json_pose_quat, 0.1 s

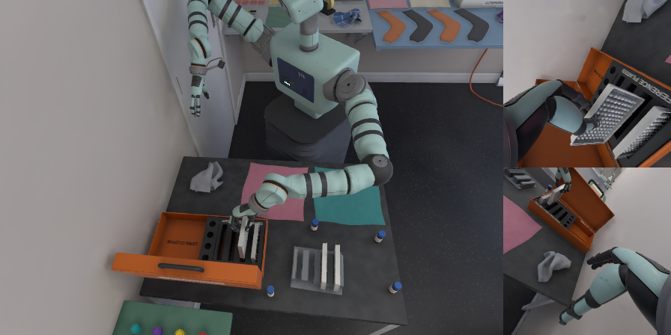R 430 -177 274, 0 0 -100, 86 50 0, 81, tips 13 -10 103, 18 89 104, 3 90 105. L 622 270 164, 27 21 -94, -67 75 -2, 9, tips 12 -27 104, 17 -49 105, 3 -50 105. Base. Camera 805 623 1010, -34 -49 -80, -75 66 -8
{"right": {"position": [0.430, -0.177, 0.274], "rotation": [0.000, 0.499, 0.867, 0.000], "gripper": 0.081, "thumb": [0.013, -0.010, 0.103], "index": [0.018, 0.089, 0.104], "middle": [0.003, 0.090, 0.105]}, "left": {"position": [0.622, 0.270, 0.164], "rotation": [0.166, -0.353, 0.919, 0.050], "gripper": 0.009, "thumb": [0.012, -0.027, 0.104], "index": [0.017, -0.049, 0.105], "middle": [0.003, -0.050, 0.105]}, "base": [0.000, 0.000, 0.000]}

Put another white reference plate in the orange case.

{"right": {"rotation": [-0.001, 0.499, 0.867, 0.000]}, "left": {"position": [0.623, 0.266, 0.150], "rotation": [0.167, -0.353, 0.919, 0.050], "gripper": 0.000, "thumb": [0.015, -0.049, 0.096], "index": [0.016, -0.035, 0.100], "middle": [0.003, -0.044, 0.103]}}
